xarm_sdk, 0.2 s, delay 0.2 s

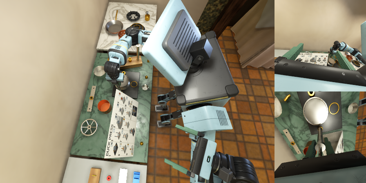R 506 -89 981, 0 0 -100, -98 18 0, 28. L 266 332 1329, 87 -47 -15, -46 -88 8, 110. Base. Camera 390 316 1801, -3 -37 -93, -100 8 0
right.set_servo_cartesian([506.4, -88.7, 981.3, 179.9, -0.1, -100.5])
right.set_gripper_position(213)
left.set_servo_cartesian([265.8, 331.6, 1328.7, 151.7, -80.4, 0.3])
left.set_gripper_position(850)
base.move(0.0, 0.0, 0.0)

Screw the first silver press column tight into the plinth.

right.set_servo_cartesian([505.5, -88.2, 982.3, 179.9, -0.1, -100.0])
right.set_gripper_position(308)
left.set_servo_cartesian([265.3, 332.1, 1328.6, 151.5, -80.4, 0.4])
base.move(-0.1, -0.1, 0.0)
